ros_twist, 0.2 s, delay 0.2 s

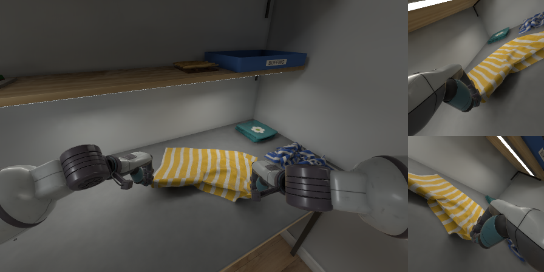R 646 -135 886, 18 3 -98, 97 14 19, 0, tips 20 49 153, 31 58 153, 4 59 154. L 649 260 887, 18 -4 -98, -96 19 -18, 0, tips 18 -51 153, 30 -58 153, 3 -61 154. Base. Head 6 32. Camera 249 9 1343, 85 9 -53, 10 -100 0

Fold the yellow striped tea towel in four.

right_twist: {linear: {x: 0.003, y: -0.001, z: 0.000}, angular: {x: 0.00, y: 0.00, z: 0.00}}
right_gripper: {position: 0.000}
right_thumb: {thumb_x: 0.000, thumb_y: 0.000, thumb_z: 0.000}
right_index: {index_x: 0.000, index_y: 0.000, index_z: 0.000}
right_middle: {middle_x: 0.000, middle_y: 0.000, middle_z: 0.000}
left_twist: {linear: {x: 0.000, y: 0.000, z: 0.000}, angular: {x: 0.00, y: 0.00, z: 0.00}}
left_gripper: {position: 0.000}
left_thumb: {thumb_x: 0.000, thumb_y: 0.000, thumb_z: 0.000}
left_index: {index_x: 0.000, index_y: 0.000, index_z: 0.000}
left_middle: {middle_x: 0.000, middle_y: 0.000, middle_z: 0.000}
cmd_vel: {linear: {x: -0.229, y: -0.050}, angular: {z: 0.53}}
head: {pan: 0.00, tilt: 0.00}
